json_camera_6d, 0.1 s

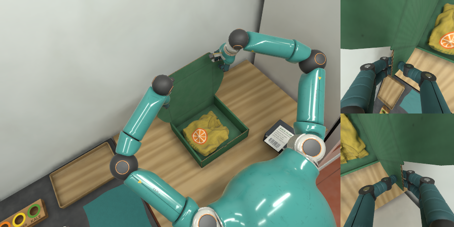R 223 -224 1189, -11 20 97, -30 -94 16, 0, tips 0 -8 143, 12 7 144, -12 11 145. L -52 -52 1126, -11 19 98, 75 66 -5, 0, tips 0 9 143, 12 -7 144, -12 -10 146. Base. Camera 1189, -15 -54 -83
{"right": {"position": [0.223, -0.224, 1.189], "rotation": [-0.946, 0.278, -0.166, -0.304, -0.939, 0.161], "gripper": 0.000, "thumb": [0.000, -0.008, 0.143], "index": [0.012, 0.007, 0.144], "middle": [-0.012, 0.011, 0.145]}, "left": {"position": [-0.052, -0.052, 1.126], "rotation": [0.652, -0.727, 0.215, 0.750, 0.660, -0.046], "gripper": 0.000, "thumb": [0.000, 0.009, 0.143], "index": [0.012, -0.007, 0.144], "middle": [-0.012, -0.010, 0.146]}, "base": [0.000, 0.000, 0.000]}

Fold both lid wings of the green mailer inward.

{"right": {"position": [0.224, -0.223, 1.188], "rotation": [-0.976, 0.150, -0.159, -0.176, -0.970, 0.168], "gripper": 0.001, "thumb": [0.000, -0.005, 0.142], "index": [0.012, 0.005, 0.144], "middle": [-0.012, 0.005, 0.144]}, "left": {"position": [-0.050, -0.050, 1.124], "rotation": [0.552, -0.806, 0.211, 0.825, 0.565, -0.002], "gripper": 0.000, "thumb": [0.000, 0.004, 0.142], "index": [0.012, -0.006, 0.144], "middle": [-0.012, -0.002, 0.143]}, "base": [0.000, 0.000, 0.000]}
